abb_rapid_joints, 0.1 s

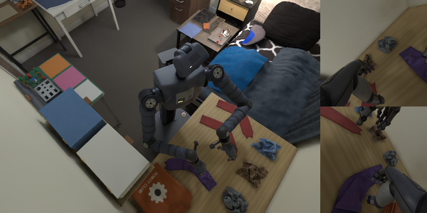R joints 29 17 -36 105 26 -89 -5, 512 -84 64, -1 -23 -97, 71 69 -17, 40, tips 15 19 124, 21 75 125, 4 74 126, -13 75 121, -28 77 109. L joints 50 32 -63 115 24 -100 77, 517 119 122, 0 0 -100, -97 -26 1, 80, tips 15 1 125, 21 -94 126, 4 -94 125, -13 -94 122, -28 -94 107. Torso joints 720. Base. Camera 553 -333 1310, -41 15 -90, 41 91 -3
T_ROB_R: MoveAbsJ [29.2,17.3,-36.4,105.2,26.4,-89.1,-5.5], vmax, fine, tool0;
T_ROB_R: g_MoveTo 40.4;
T_ROB_R: Set_thumb [15.0,19.0,124.2];
T_ROB_R: Set_index [21.0,74.8,125.2];
T_ROB_R: Set_middle [3.6,74.0,125.6];
T_ROB_R: Set_ring [-12.6,75.1,121.5];
T_ROB_R: Set_little [-27.7,76.9,109.3];
T_ROB_L: MoveAbsJ [50.5,32.2,-63.3,115.2,23.6,-100.1,77.5], vmax, fine, tool0;
T_ROB_L: g_MoveTo 80.1;
T_ROB_L: Set_thumb [14.7,1.2,124.8];
T_ROB_L: Set_index [21.1,-93.9,125.8];
T_ROB_L: Set_middle [4.1,-93.9,125.4];
T_ROB_L: Set_ring [-12.6,-94.4,121.9];
T_ROB_L: Set_little [-27.8,-94.1,107.4];
Set_torso [720.0];
Set_base [0.0,0.0,0.0];

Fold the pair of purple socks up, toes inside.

T_ROB_R: MoveAbsJ [26.2,20.7,-35.0,111.5,25.9,-89.0,-4.7], vmax, fine, tool0;
T_ROB_R: g_MoveTo 40.2;
T_ROB_R: Set_thumb [14.8,19.5,124.8];
T_ROB_R: Set_index [21.2,74.2,125.7];
T_ROB_R: Set_middle [3.6,74.1,125.6];
T_ROB_R: Set_ring [-12.6,75.1,121.4];
T_ROB_R: Set_little [-27.3,76.5,109.1];
T_ROB_L: MoveAbsJ [50.5,32.1,-63.3,115.2,23.5,-100.2,77.5], vmax, fine, tool0;
T_ROB_L: g_MoveTo 79.8;
T_ROB_L: Set_thumb [14.7,1.1,124.8];
T_ROB_L: Set_index [21.1,-93.2,125.8];
T_ROB_L: Set_middle [4.1,-93.3,125.4];
T_ROB_L: Set_ring [-12.5,-94.2,121.9];
T_ROB_L: Set_little [-28.1,-95.8,107.2];
Set_base [0.1,0.0,0.0];
